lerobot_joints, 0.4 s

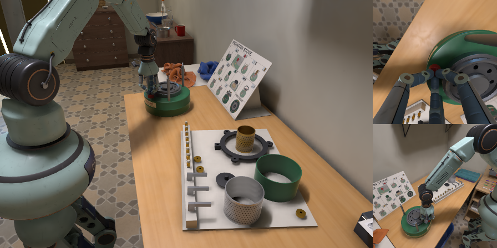R joints -49 45 92 -6 40 43, 355 420 117, 1 0 -100, 98 18 1, 5, tips 0 -10 146, 9 5 146, -9 5 146. Torso joints 315. Base. Camera 228 -729 644, 21 82 -53, 97 -26 -1
{"j1.pos": -49.1, "j2.pos": 44.8, "j3.pos": 91.8, "j4.pos": -5.7, "j5.pos": 40.3, "j6.pos": 43.1, "grip.pos": 3, "thumb_x.pos": 0.0, "thumb_y.pos": -10.5, "thumb_z.pos": 146.1, "index_x.pos": 9.1, "index_y.pos": 4.7, "index_z.pos": 146.2, "middle_x.pos": -8.7, "middle_y.pos": 5.3, "middle_z.pos": 146.2, "t1.pos": 314.8, "forward.pos": 0.0, "left.pos": 0.0, "turn_left.pos": 0.0}

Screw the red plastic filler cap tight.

{"j1.pos": -49.0, "j2.pos": 44.6, "j3.pos": 91.9, "j4.pos": -5.4, "j5.pos": 40.7, "j6.pos": 42.3, "grip.pos": 37, "thumb_x.pos": 0.0, "thumb_y.pos": -35.3, "thumb_z.pos": 146.7, "index_x.pos": 29.2, "index_y.pos": 20.5, "index_z.pos": 146.9, "middle_x.pos": -32.6, "middle_y.pos": 15.4, "middle_z.pos": 146.9, "t1.pos": 314.5, "forward.pos": -0.1, "left.pos": 0.1, "turn_left.pos": 0.0}
